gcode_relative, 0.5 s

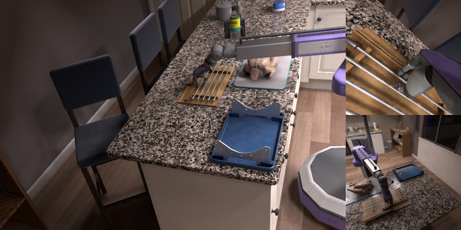R 800 395 34, 0 0 -100, 96 28 0, 14, tips 15 33 122, 24 62 123, 6 62 123, -8 31 78, -18 32 71. Base. Camera -232 1699 1072, 57 -57 -59, -78 -61 -16

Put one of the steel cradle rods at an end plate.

G91 G1 X0.0 Y0.0 Z0.0 A0.0 B0.0 C0.0 S0.0
M100 (thumb) 0.2 9.6 0.0
M100 (index) 0.1 -8.9 -2.4
M100 (middle) 0.0 -5.9 0.2
